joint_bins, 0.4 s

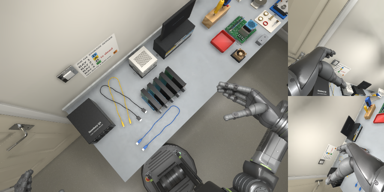R joints 98 69 -25 124 -93 97 -38, 354 -266 583, 64 74 -17, 65 -65 -39, 96, tips 15 -12 123, 21 106 124, 4 106 125, -13 107 122, -28 104 102. L joints 41 55 11 109 84 -60 70, 483 324 500, 41 -90 -15, -91 -38 -17, 96, tips 15 12 123, 21 -106 124, 4 -106 125, -13 -107 122, -28 -104 102. Torso joints 340. Base. Camera 418 -12 1069, 18 -14 -97, -60 -80 0

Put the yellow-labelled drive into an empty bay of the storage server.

127 129 129 128 129 127 127 255 128 128 128 128 128 128 128 128 128 128 128 128 128 128 128 129 128 127 129 127 128 129 255 128 128 128 128 128 128 128 128 128 128 128 128 128 128 128 128 129 174 117
